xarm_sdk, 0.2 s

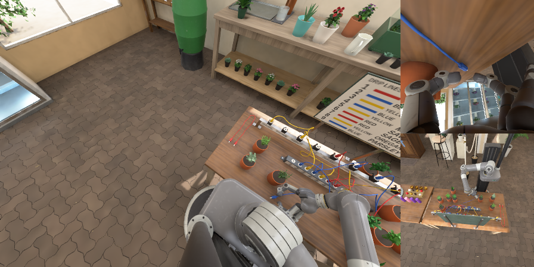R 279 -133 33, -30 58 -76, -94 -31 13, 24, tips 0 -25 158, 30 125 157, 0 23 160, -30 125 157. Base. Head 35 61. Camera -6 194 857, 40 28 -87, 57 -82 0
arm.set_servo_cartesian([278.6, -133.3, 33.1, 170.2, 39.8, -77.9])
arm.set_gripper_position(135)
arm.move_thumb(0.0, -25.0, 157.7)
arm.move_index(30.3, 124.6, 156.8)
arm.move_middle(0.0, 22.6, 160.4)
arm.move_ring(-30.3, 124.9, 156.9)
base.move(0.0, 0.0, 0.0)
head.move(35.1, 60.8)

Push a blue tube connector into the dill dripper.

arm.set_servo_cartesian([284.0, -125.8, 19.2, 171.4, 41.4, -82.1])
arm.move_thumb(0.0, -24.8, 157.9)
arm.move_index(30.3, 124.8, 156.7)
arm.move_middle(0.0, 22.9, 160.2)
arm.move_ring(-30.3, 124.4, 156.4)
